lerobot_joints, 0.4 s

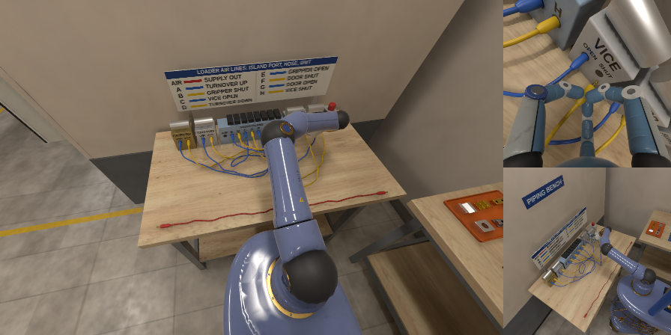R joints -3 73 -69 82 -66 -74 162, 682 -267 73, 67 16 -73, 33 -94 10, 7, tips 0 -14 133, 6 3 128, -12 8 133. Torso joints 542. Base. Head -12 52. Camera 14 135 710, 60 -13 -79, -21 -98 0
{"j1.pos": -2.6, "j2.pos": 72.6, "j3.pos": -68.6, "j4.pos": 81.6, "j5.pos": -65.9, "j6.pos": -74.5, "j7.pos": 162.1, "grip.pos": 5, "thumb_x.pos": 0.0, "thumb_y.pos": -13.9, "thumb_z.pos": 132.5, "index_x.pos": 5.7, "index_y.pos": 3.0, "index_z.pos": 127.6, "middle_x.pos": -12.2, "middle_y.pos": 7.7, "middle_z.pos": 132.6, "t1.pos": 542.3, "forward.pos": 0.0, "left.pos": 0.0, "turn_left.pos": 0.0, "pan.pos": -12.0, "tilt.pos": 52.0}

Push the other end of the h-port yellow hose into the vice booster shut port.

{"j1.pos": -2.1, "j2.pos": 73.3, "j3.pos": -68.1, "j4.pos": 80.2, "j5.pos": -65.7, "j6.pos": -74.3, "j7.pos": 162.3, "grip.pos": 0, "thumb_x.pos": -1.0, "thumb_y.pos": -2.9, "thumb_z.pos": 123.6, "index_x.pos": 8.8, "index_y.pos": 5.1, "index_z.pos": 132.8, "middle_x.pos": -0.2, "middle_y.pos": -6.3, "middle_z.pos": 118.6, "t1.pos": 541.9, "forward.pos": -0.1, "left.pos": 0.0, "turn_left.pos": 0.0, "pan.pos": -12.0, "tilt.pos": 51.9}
